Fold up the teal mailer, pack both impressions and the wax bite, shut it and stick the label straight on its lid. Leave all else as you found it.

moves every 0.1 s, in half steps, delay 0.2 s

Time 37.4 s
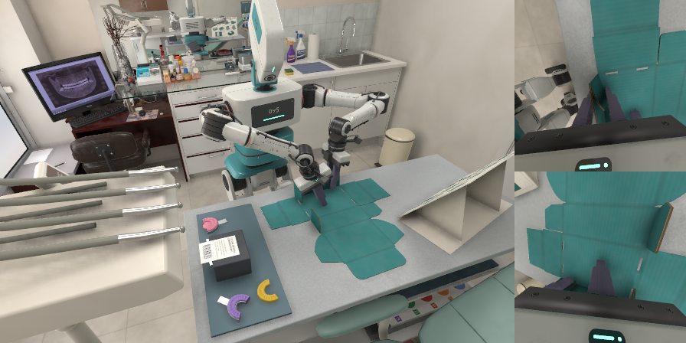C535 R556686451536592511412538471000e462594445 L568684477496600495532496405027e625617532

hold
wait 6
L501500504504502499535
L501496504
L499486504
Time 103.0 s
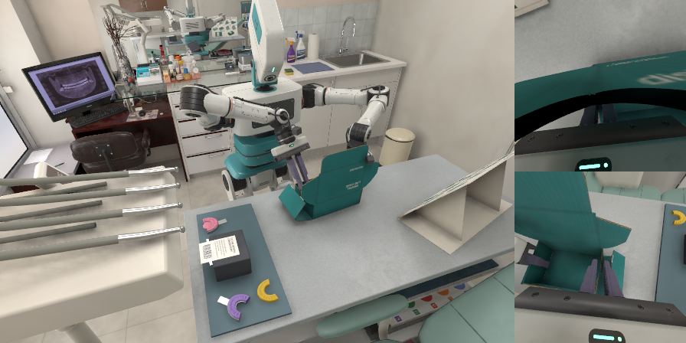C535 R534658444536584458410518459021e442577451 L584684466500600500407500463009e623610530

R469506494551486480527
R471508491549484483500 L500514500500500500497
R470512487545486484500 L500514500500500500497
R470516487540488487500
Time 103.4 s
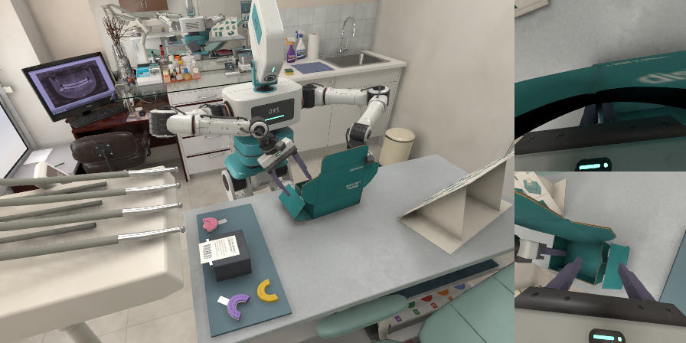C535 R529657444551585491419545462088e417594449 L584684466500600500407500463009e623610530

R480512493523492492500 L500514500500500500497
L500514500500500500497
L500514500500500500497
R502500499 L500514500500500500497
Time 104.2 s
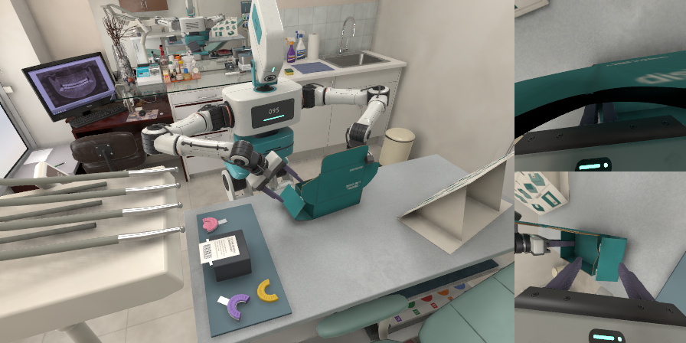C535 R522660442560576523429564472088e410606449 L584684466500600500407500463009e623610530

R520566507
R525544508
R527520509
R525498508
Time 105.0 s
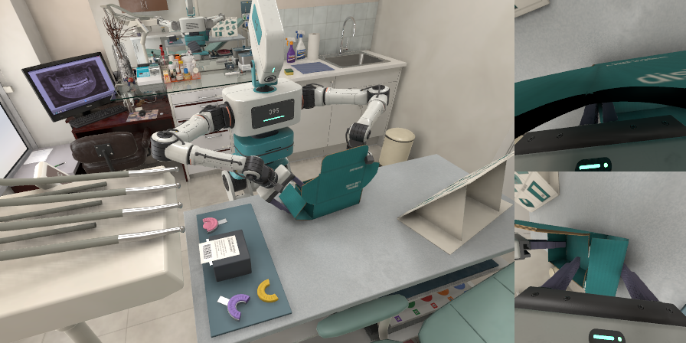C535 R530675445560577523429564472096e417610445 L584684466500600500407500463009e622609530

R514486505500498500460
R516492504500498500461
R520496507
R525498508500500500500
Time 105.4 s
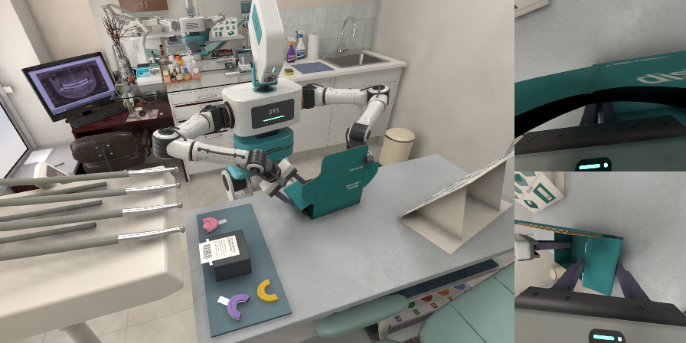C535 R532671446559577523428564471072e419608445 L584684466500600500407500463009e622609530

R525500510499500504500
R525504510497500511500
R528510511493500520500e560462492
R523514510491500527500e578452496
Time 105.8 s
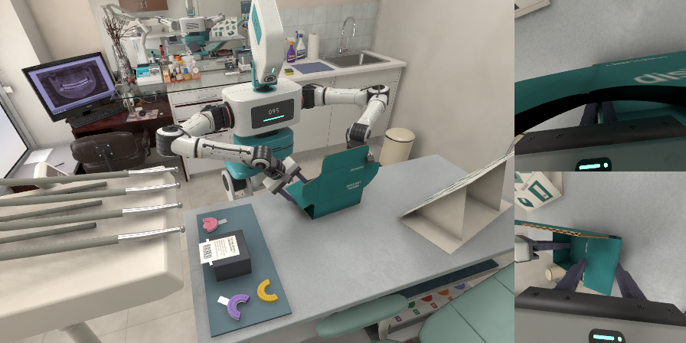C535 R534670447555581521425559470068e424605444 L584684466501600500407501463009e623609530

R519520507488500532500
R512524505488500534500
R509530502486500535500
R504532501486500535500
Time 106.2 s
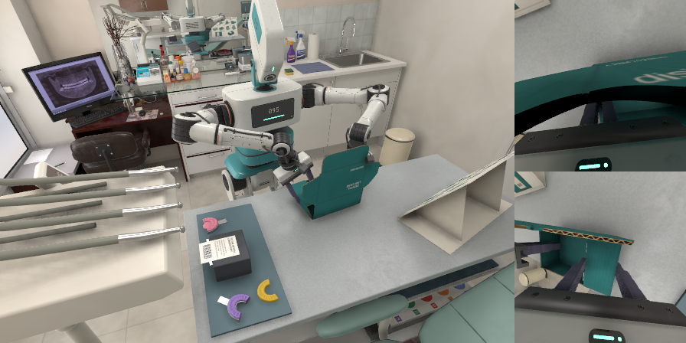C535 R537671448538592515415540466068e441593443 L584684466501600500407501463009e623609530

R502534499486500535500
R496546499487500537500e591492522
R493554498488500534490
R488560495491500529490
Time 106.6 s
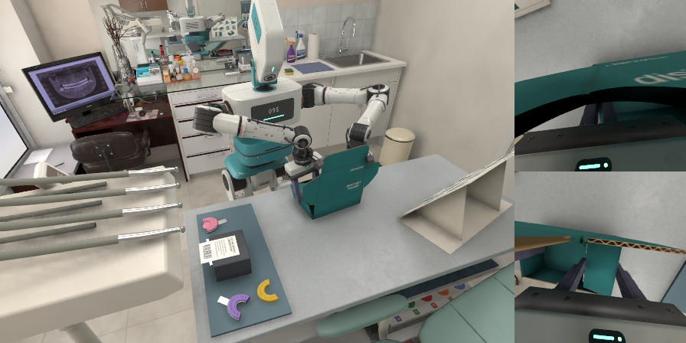C535 R538674449512599504408513464068e458589446 L584684466501600500407501463009e623609530

R484560494494500524490
R482548494496500518490
R482538494499500511490
R480532495500500506500
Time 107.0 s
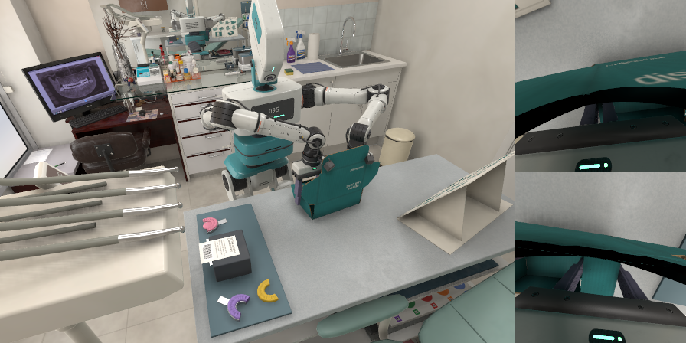C535 R538679448495600497407494463071e470588450 L584684466501600500407501463009e622609529

R478530494501500504500
R476528494504500501500
R478522494504500499500
R480510493505500497500
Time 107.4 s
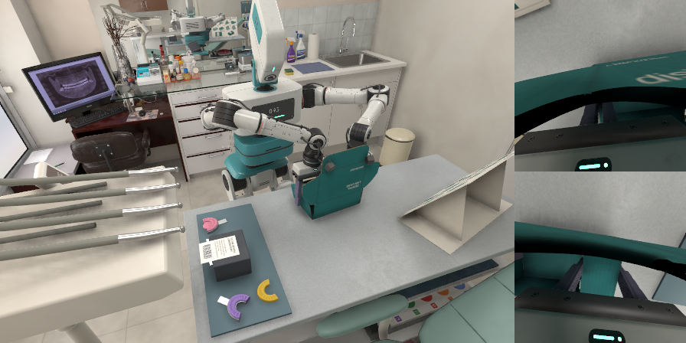C535 R537680448495600496407494463070e470588449 L584684466500600500407500463009e622609529

R481498493505500497500
R484494494
hold
L512514505501500498500
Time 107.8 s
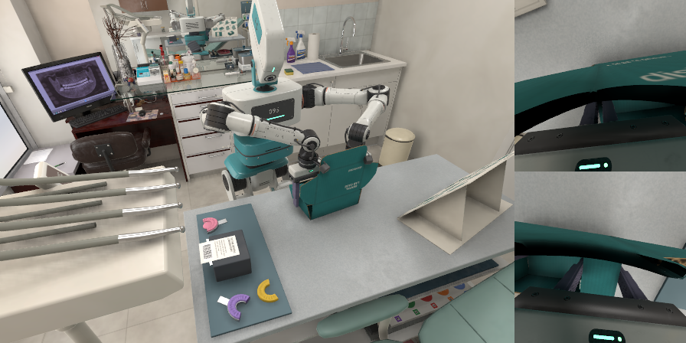C535 R536680448501600499407501463070e464589448 L582684465500600500407499463009e622609529

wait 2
R488504495
R488510495
R488518495
R489524497
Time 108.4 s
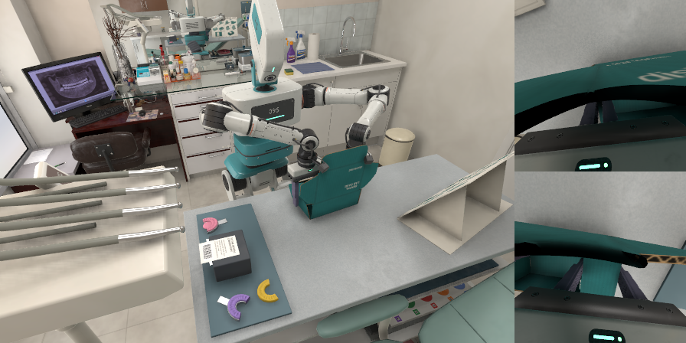C535 R536679448502600500407502464070e463588447 L582684465498600499407498464009e622609529

R489528497
R489536497e513508501
R489542497
R489546497
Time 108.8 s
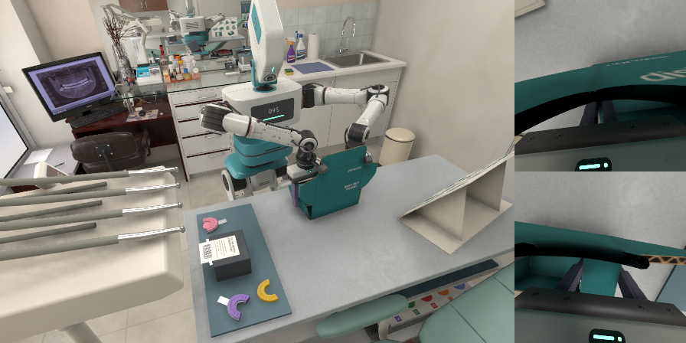C535 R536680447503600500407503463070e463589447 L582684465500600500407500464009e622609529

R489546497
hold
hold
hold
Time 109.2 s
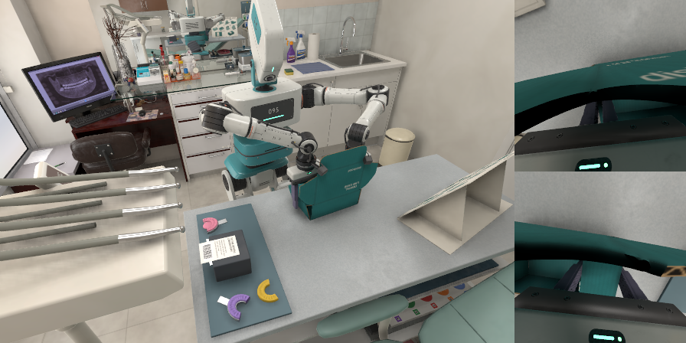C535 R536682447503600500407503463071e463590447 L582684465500600500407500464009e622609529

hold
hold
R491516498500500508523
R496498499500500506500
R505484503502500499500
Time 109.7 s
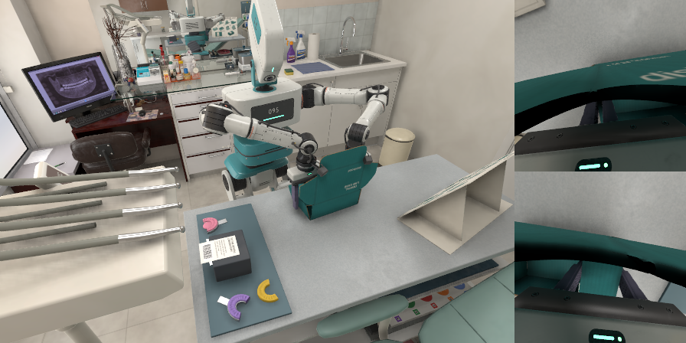C535 R536683447503600500407503463070e464590447 L582684465500600500407500464009e622609529

R519470507505498488500
R516466506510498477500
R511464503514500467500
R504468501518500458500e400522483
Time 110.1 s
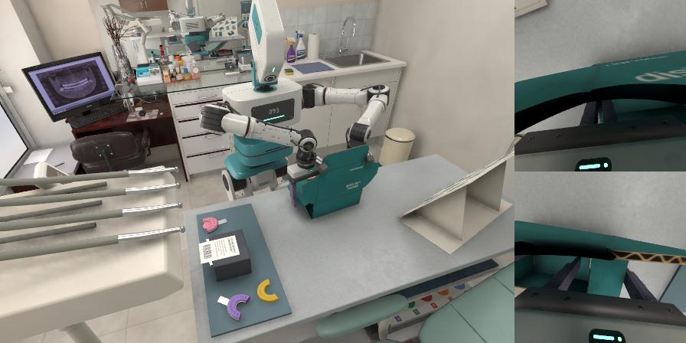C535 R538678449509600503408509463093e461589447 L583684466499600499407499463009e623609530

R500472500520500451500e384540485
R493478498523500446500e376560492
R491482496522500449460e384574500
R495488497513500470460e435548503
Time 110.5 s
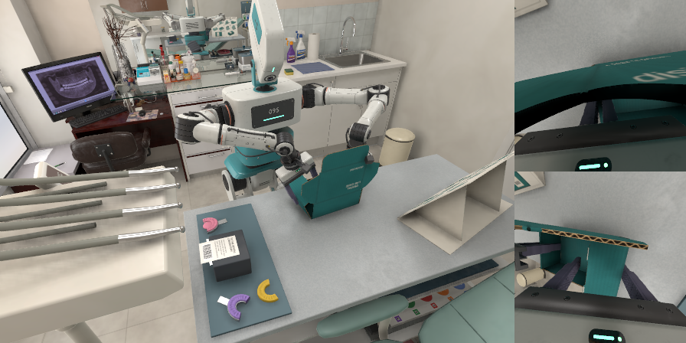C535 R538671449541590516417544467093e441594443 L583684466499600499407499463009e623609530

R499496498506500490460
hold
R504498501501500498490
R511494503501500496490
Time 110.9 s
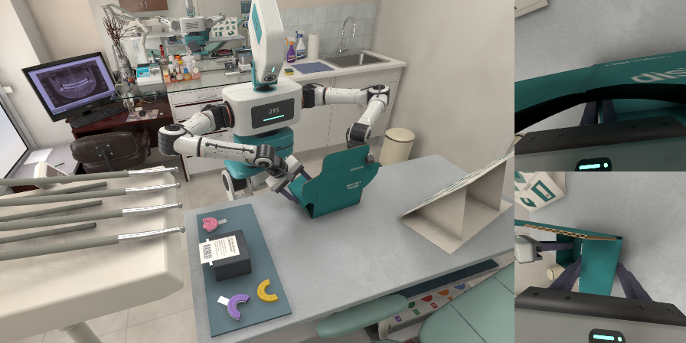C535 R536670448556580522426560470076e425604443 L584684466499600499407499463009e623609530

R507496502501500498490
R507496502501500498490
R509494504503500495490
R514494505502500493490
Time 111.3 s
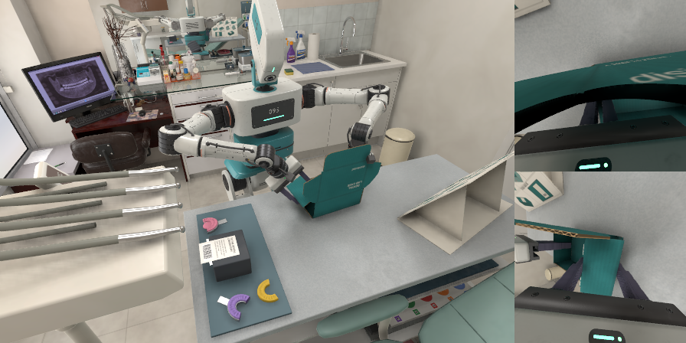C535 R536670448555581522425559470072e425604443 L584684466499600499407498463009e623609531

R511494503502500493490
R511492503502500493490
hold
hold
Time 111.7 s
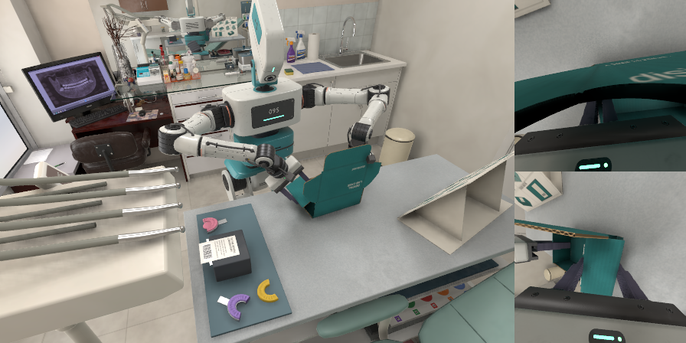C535 R535670448555581522425559470071e425603444 L584684466499600499407498463009e623609531

hold
hold
hold
R514494505504500493522
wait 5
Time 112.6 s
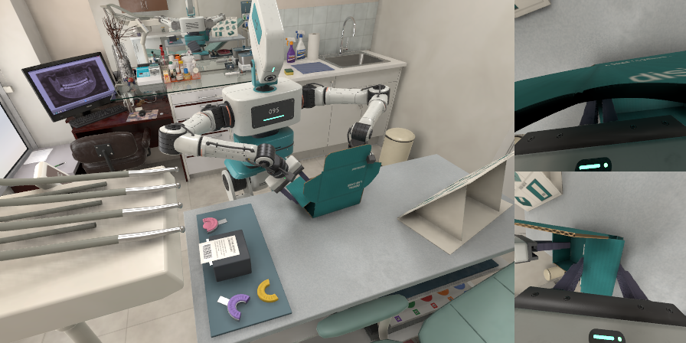C535 R536670447555581522425559470071e425603443 L584684466499600499407498463009e623609531

R493490496501500496500
R479470491502500493500
R467456486
R462454483501500498500
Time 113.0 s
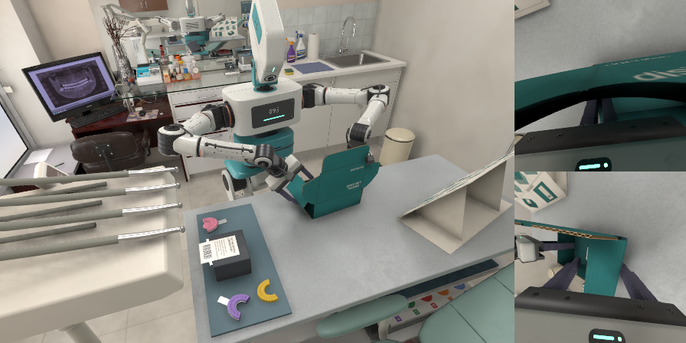C535 R536668448558578523427562471093e424604444 L584684466500600499407500463009e623609530

R456464481
R442486478
R440510477500500500460e456512520
R449532478502500499460e461514518 L497512503501500502497
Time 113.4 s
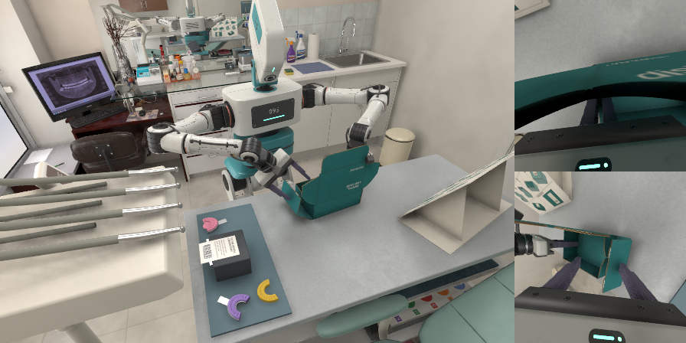C535 R527659444560577523429564472093e415604447 L584684466500600500407500463009e623609530

R467532484502500499460e478516510
R485518491501500502500
hold
R500502500498500501471
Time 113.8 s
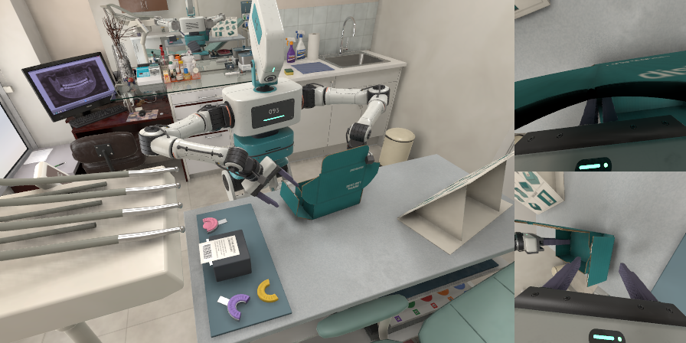C535 R517664440560576524429565472088e407608451 L584684466500600499407500463009e623609530

R500500500500500500500
hold
hold
hold
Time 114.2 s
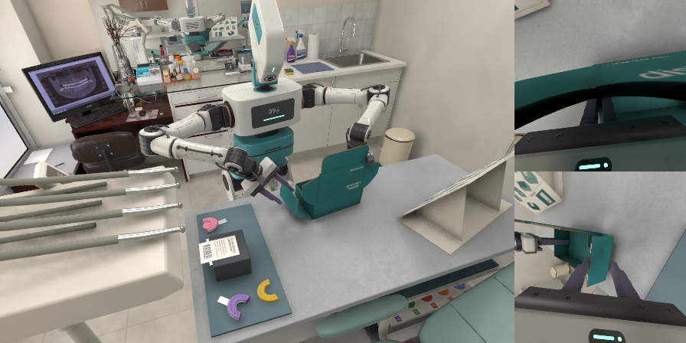C535 R517664440560577524429564472053e406608451 L584684466500600499407500463009e623609530

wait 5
R502500499
hold
hold
hold
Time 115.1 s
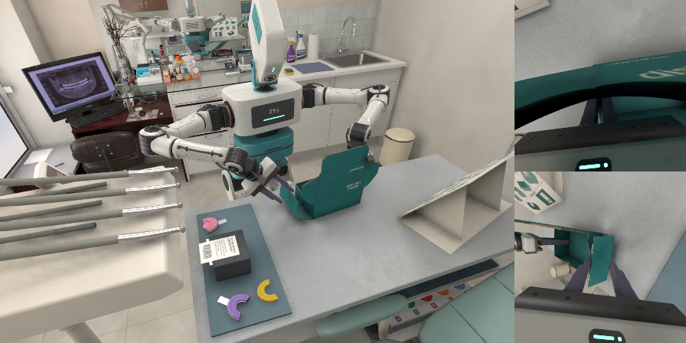C535 R517664440560577524429564472048e407608451 L584684466500600499407500463009e623609530

R485482491500500500510
R469472485
R456502481
R456544481
R479560491
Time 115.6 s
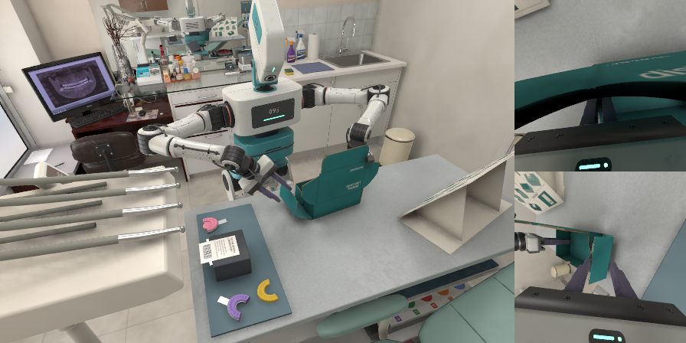C535 R514661439560577524429564472048e404608452 L584684466500600499407500463009e623609530

R509556504
R535538514e525500483
R546518519
R551504520
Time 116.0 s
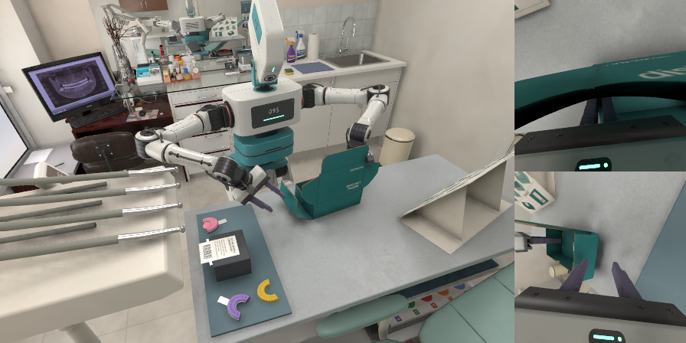C535 R509671437560576524429565472058e402612453 L584684466500600499407500463009e623609530

R551502520
R551500520
R548498518
R544494517e536484486
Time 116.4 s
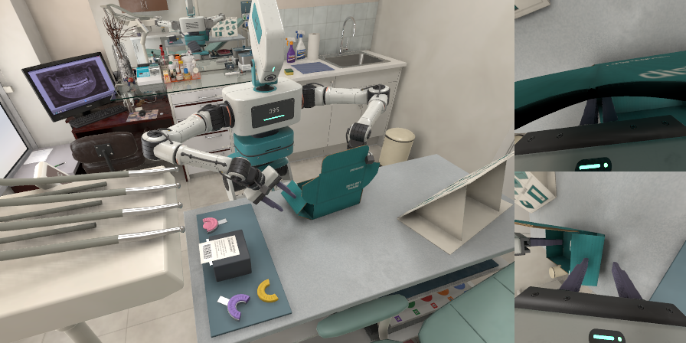C535 R518673441560577524429564472058e409611449 L584684466500600499407500463009e623609530

R539492514
R537492513
R534492512500500500487
R529494509499500502500
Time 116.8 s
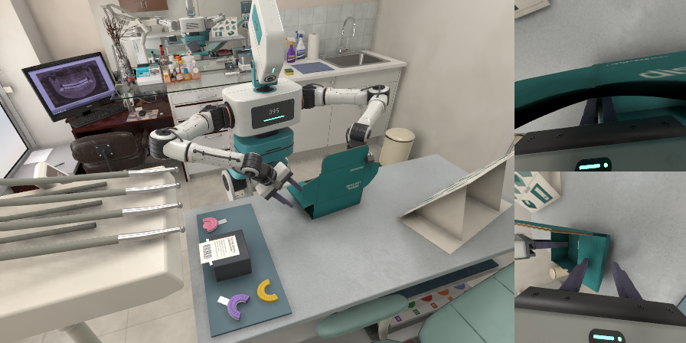C535 R528672444560577524429564472058e417608446 L584684466500600499407500463009e623609530

R525496508496500507500
R520502507493500519500
R516504504492500523500
R509504502494500516500
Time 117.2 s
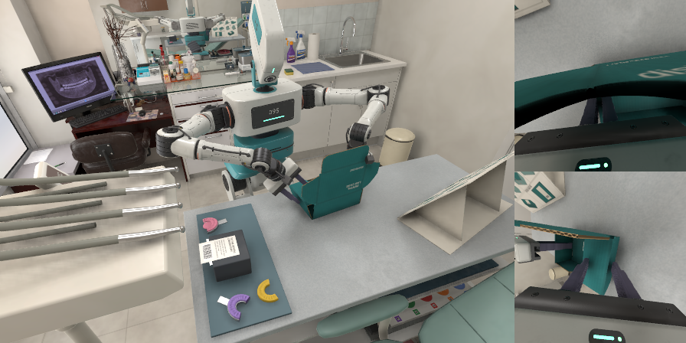C535 R536671447557579523427562471046e424605444 L584684466500600499407500463009e623609530

hold
hold
R502506501493500519500
R504512501484500535500
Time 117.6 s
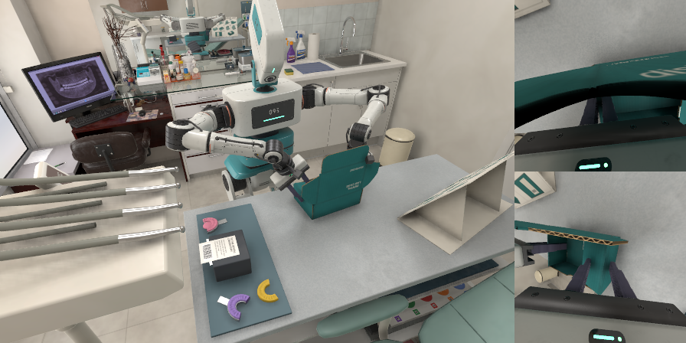C535 R538671448548586519420551469045e432600443 L584684466500600499407500463009e623609530

R507516502482500542500e598446509
R504518501486500539500e599456515
R502524499487500537500
R500528500486500535496
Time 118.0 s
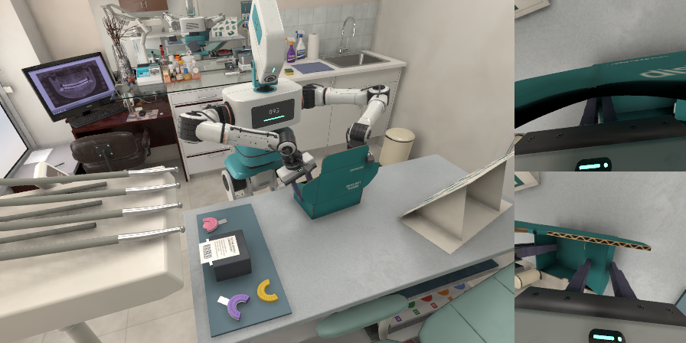C535 R538673448529595511412531465045e445592444 L584684466500600499407500463009e623609530

R498532499487500530500
R493534496488500526491
R488532495492500523500
R488526495493500519491
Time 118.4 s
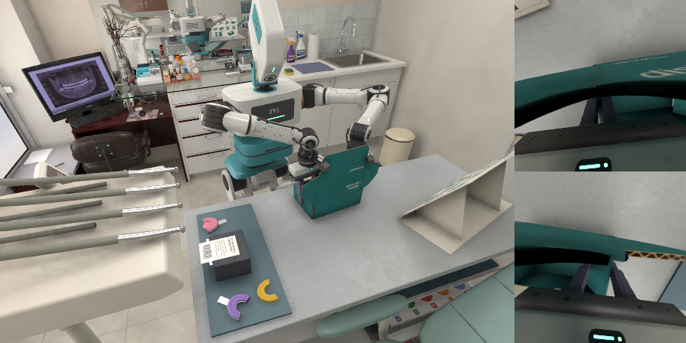C535 R538677448506600502407507463045e464588448 L584684466500600499407500463009e623609530

R490516494
R495506497499500502490
R493504498502500499500
R496502499501500498490
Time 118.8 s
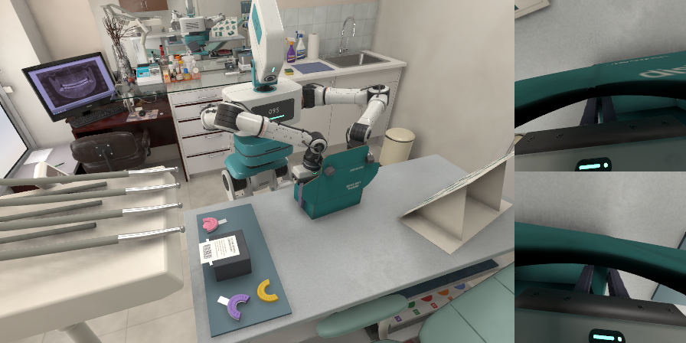C535 R536683447491599496407490464028e472590450 L584684466500600499407500463009e623609530

R495498497503500495500
R498494499504500493500
R498484499504500491500
R498476499502500491493
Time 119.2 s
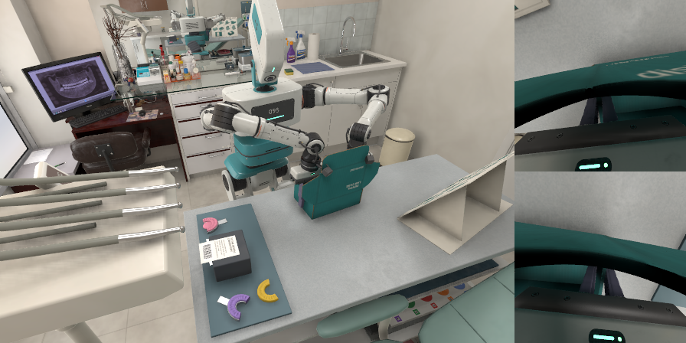C535 R535683447493600497407493464016e468590448 L584684466500600499407500463009e623609530

R499480498501500496493
R502488499502500499494
R502492499501500498495e497490503 L505512505504500493500
R502492499501500496495
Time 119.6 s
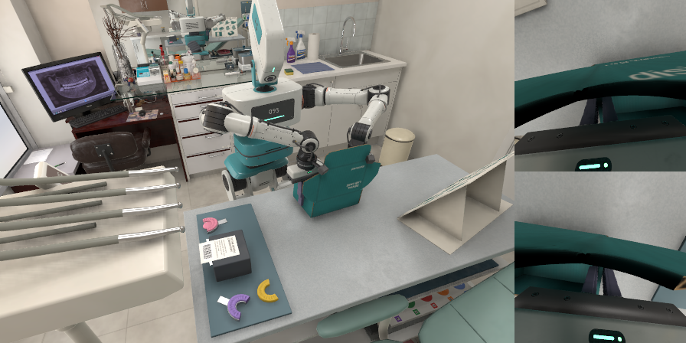C535 R534680447499600500407499464011e464589447 L583684466497600498407496463009e623610531

hold
R504494499
R504500499
R504508499
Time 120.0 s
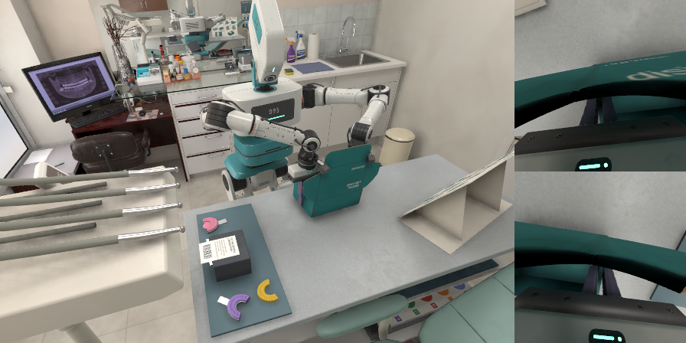C535 R534680447497600499407497464010e465588448 L583684466497600498407496464009e623610531

R502514501
R502516501
R502518499
R502520499
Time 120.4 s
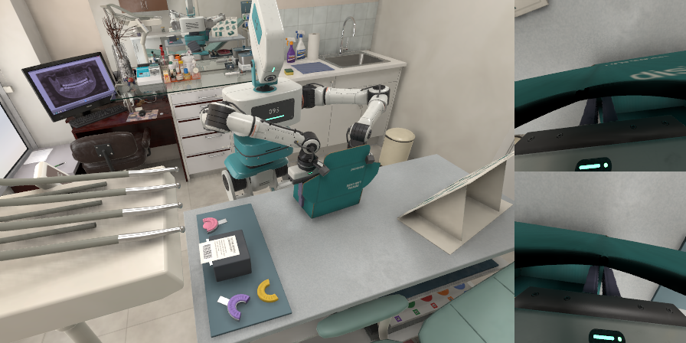C535 R534682447498600499407498464009e465589448 L583684466499600499407499463009e623609530

R500520500 L501512502
R500524500
hold
hold
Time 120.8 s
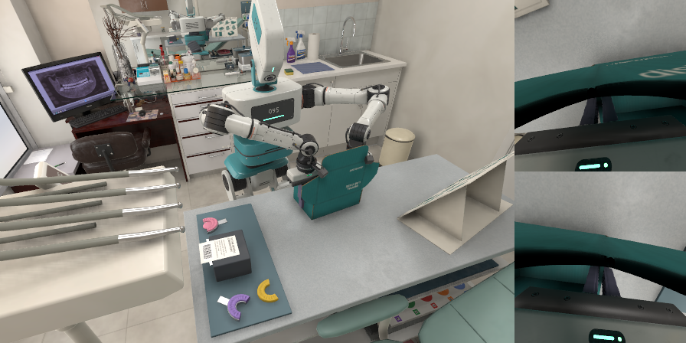C535 R534683447500600500407500463008e464590447 L583684466500600499407500463009e623609530

hold
R500516500500500500509 L501512504502500499519
R500508500
R501506502
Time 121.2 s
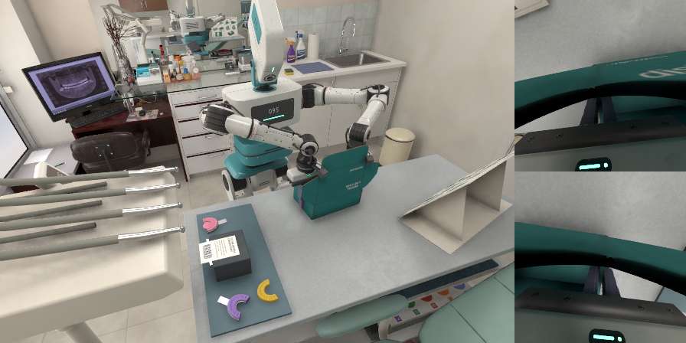C535 R534683447500600500407500464008e464590447 L583684466500600499407500463009e623609530

L502506506
L500470500
R498504501 L499436498
L498414501
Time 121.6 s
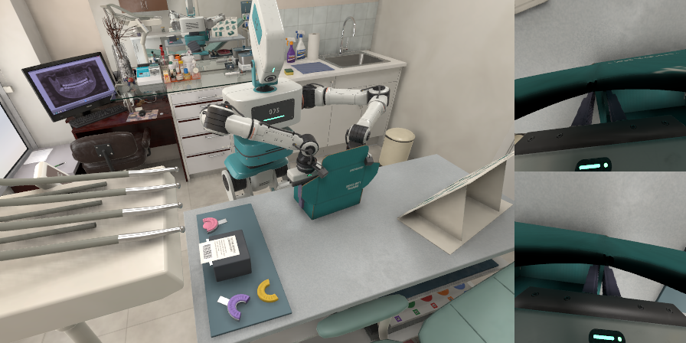C535 R535683447500600500407500464009e464590447 L584685467500600500407500463028e623610530

L492408502498504501500
L475430500487520497500
L454458500473536493497
L442480499467544492500e508486523
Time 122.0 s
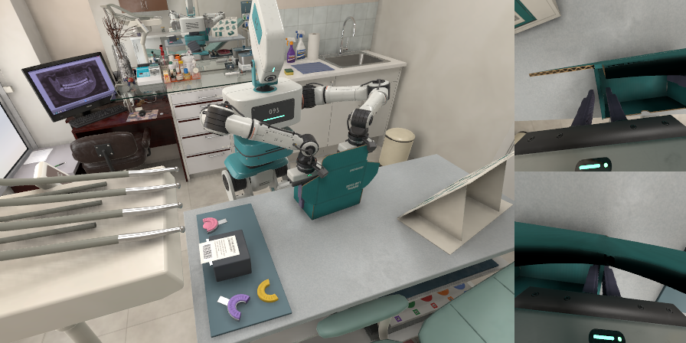C535 R535683447500600500407500464009e464590447 L583668467500600499407500464028e622603531

L436492500465546495500
L432496501465548499500
L430496502464548503500
L428496501465548507497
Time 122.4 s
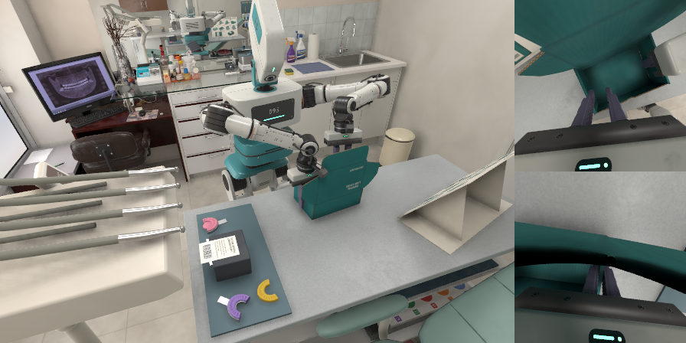C535 R535683447500600500407500464009e464590447 L571662467502597476400501494028e624600535

L427494499465548509500
L426492493466548513497
L426490485467548515500e515534525
L425490476469544516497e509530512
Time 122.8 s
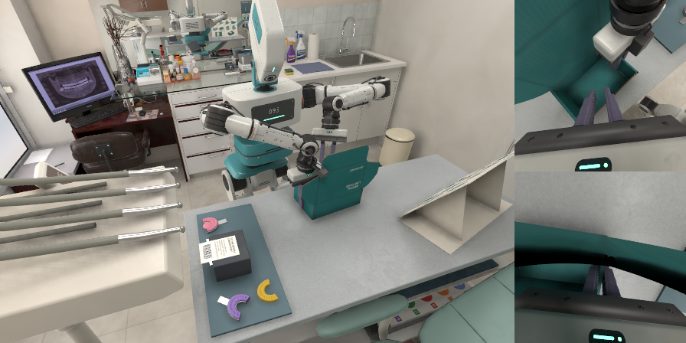C535 R535683447500600500407500464009e464590447 L556661467485587453405500530022e627605541

L426494470475536517500
L428516463487522512497
L436536461
L462538473500500500497
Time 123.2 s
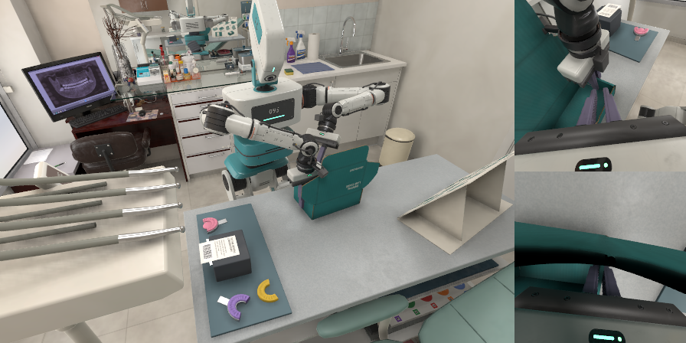C535 R535683447500600500407500464009e464590447 L539659462459572444419500559016e629612543

L487532491500500500500
R500506500 L502528499500500500497
R500508500 L505530503
R500510500 L509534502504498499497
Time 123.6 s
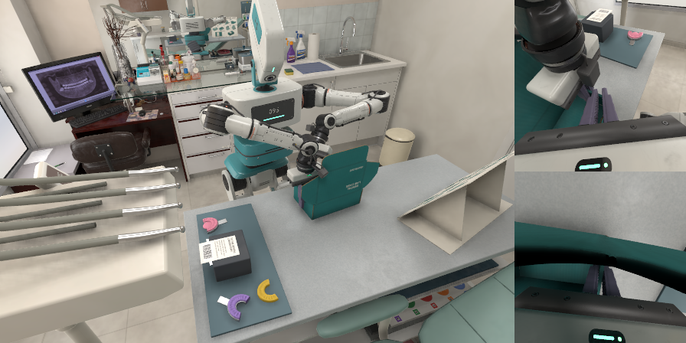C535 R535683447500600500407500464009e464590447 L530665457456570444422500562010e625616533

R500512500502500499509 L507536502
R500512500 L501534504
R500514500
R500514500501500502500
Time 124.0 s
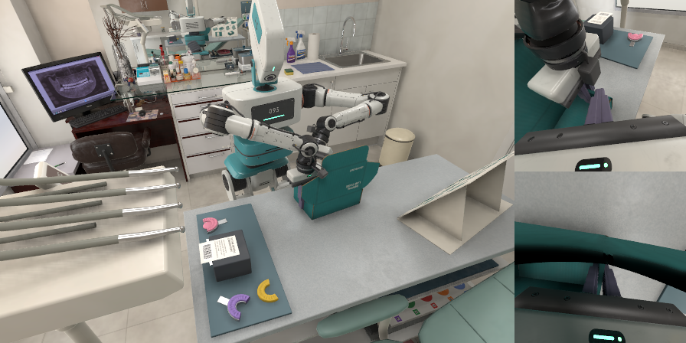C535 R535684447500600500407500464010e464591447 L530666456454567442422501562000e626618534

R500512500
R500510500
hold
hold
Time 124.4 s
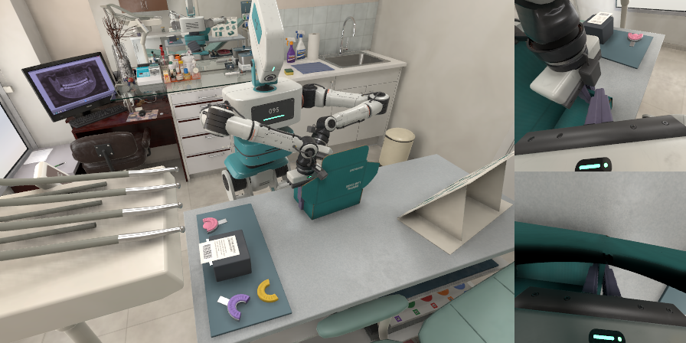C535 R535685447500600500407500464010e464591446 L530667456454567442422501562000e626618534

hold
R499506498500500500490 L501506504
R499504498500500500518 L506480509
R499500498 L536462526
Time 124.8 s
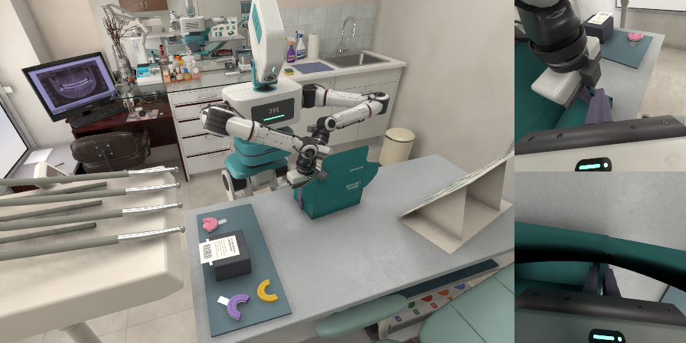C535 R535686447500600500407500464010e464591446 L530667456454567442422501562000e626619534

R500494500 L568458540501498498526
L582474543503490497500e528478592
R500490500 L580488535507478496500
R499468498e498480507 L571494525513462493500
